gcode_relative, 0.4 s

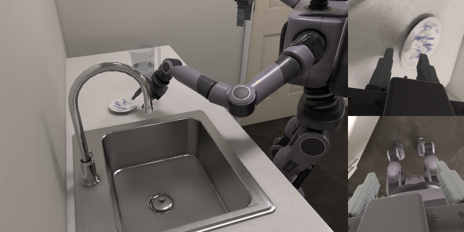R 341 3 1183, 0 0 -100, 0 -100 0, 94. L 603 464 954, 65 14 -75, 73 17 66, 40. Camera -22 1322 1549, 41 -74 -54, -88 -47 -3

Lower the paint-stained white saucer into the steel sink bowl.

T1 G91 G1 X0.0 Y0.1 Z0.0
T2 G91 G1 X23.7 Y6.5 Z-13.1 A0.3 B-0.2 C0.4 S32.1
